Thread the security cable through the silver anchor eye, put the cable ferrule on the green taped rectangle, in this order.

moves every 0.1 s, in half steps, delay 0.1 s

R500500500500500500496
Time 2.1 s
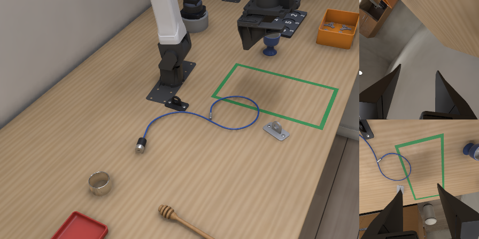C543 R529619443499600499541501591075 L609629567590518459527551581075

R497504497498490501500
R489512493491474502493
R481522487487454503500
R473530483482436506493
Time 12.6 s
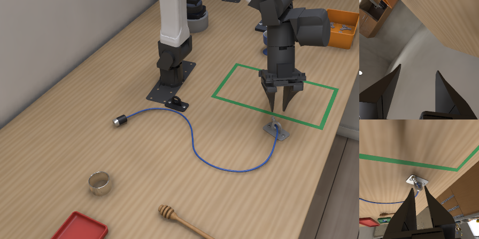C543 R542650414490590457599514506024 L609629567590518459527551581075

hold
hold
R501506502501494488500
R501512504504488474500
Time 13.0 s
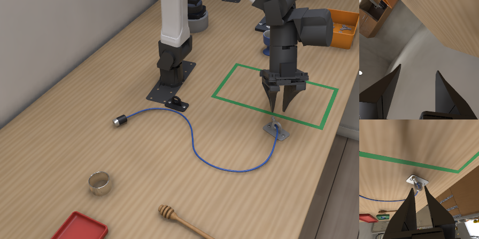C543 R542650414489589456598516507024 L609629567590518459527551581075

R500520508507484463500
R497526503508484461500
R494532500507488473500
R490534498505494487500
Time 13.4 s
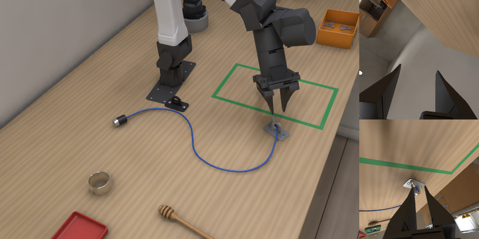C543 R542654414511590459599495516024 L609629567590518459527551581075

R492532498
R492528498500500498494
hold
R496510501
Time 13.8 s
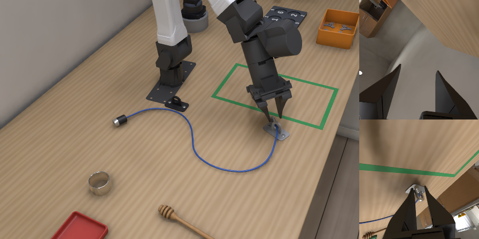C543 R541659414518590461598489518019 L609629567590518459527551581075

hold
R498504501501498502482
hold
hold
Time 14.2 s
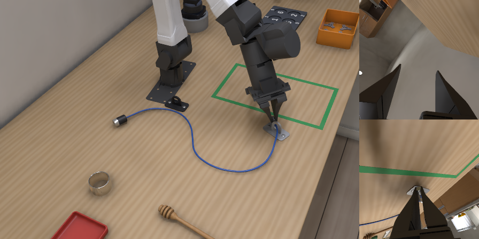C543 R541660414518590460598489518008 L609629567590518459527551581075

hold
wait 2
R510500509501500494500
R526496513502502490500
R547490503501504488500
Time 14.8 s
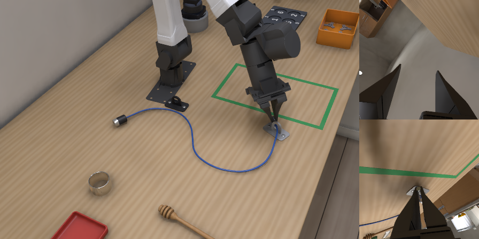C543 R542660414519590461598488518008 L609629567590518459527551581075

R570486491501502486500
R587486474502502484500
R597484458500502482500
R611480443498500477500
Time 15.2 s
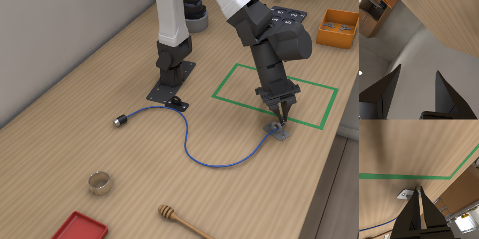C543 R547660413517591463598488514008 L609629567590518459527551581075

R628478425491500469500
R634478408486502466500
R493500502500500502500
hold
